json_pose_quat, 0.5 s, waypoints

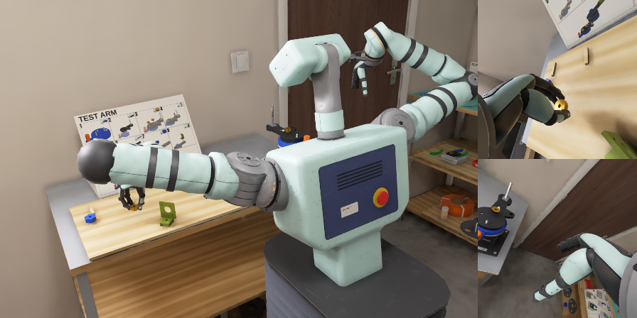R 340 -361 323, 0 0 -100, 91 -42 0, 81, tips 12 -10 103, 18 89 104, 3 89 105. L 467 397 72, 0 0 -100, -77 -64 0, 18, tips 13 -24 104, 20 -54 105, 5 -56 105. Base. Camera -638 628 692, 80 -43 -41, -49 -87 -5
{"right": {"position": [0.340, -0.361, 0.323], "rotation": [0.000, -0.844, -0.537, 0.000], "gripper": 0.081, "thumb": [0.012, -0.010, 0.103], "index": [0.018, 0.089, 0.104], "middle": [0.003, 0.089, 0.105]}, "left": {"position": [0.467, 0.397, 0.072], "rotation": [0.002, -0.906, 0.424, 0.001], "gripper": 0.018, "thumb": [0.013, -0.024, 0.104], "index": [0.020, -0.054, 0.105], "middle": [0.005, -0.056, 0.105]}, "base": [0.000, 0.000, 0.000]}

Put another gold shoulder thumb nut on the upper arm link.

{"right": {"position": [0.340, -0.362, 0.323], "thumb": [0.012, -0.010, 0.104], "index": [0.018, 0.088, 0.104], "middle": [0.003, 0.089, 0.106]}, "left": {"position": [0.471, 0.288, 0.113], "rotation": [0.002, -0.847, 0.532, 0.000], "gripper": 0.003, "thumb": [0.013, -0.032, 0.102], "index": [0.019, -0.051, 0.104], "middle": [0.005, -0.053, 0.104]}, "base": [0.000, -0.001, 0.000]}
